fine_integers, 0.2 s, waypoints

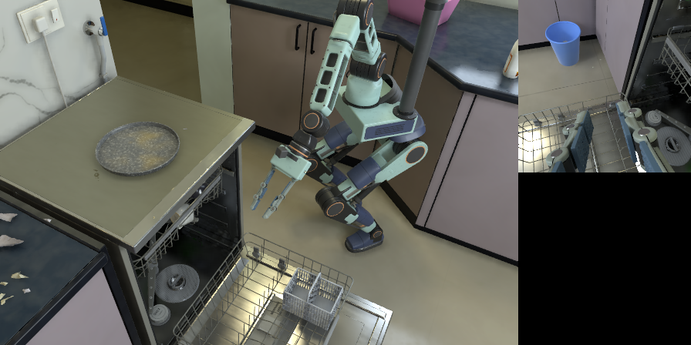R 564 461 621, 64 32 -70, 62 -75 23, 32. Camera 814 1288 1539, -21 -71 -67, -96 27 1
56408,46095,62089,-26246,-10949,-11984,3246

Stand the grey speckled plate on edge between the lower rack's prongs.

61568,42100,69859,-26269,-10986,-12019,2914
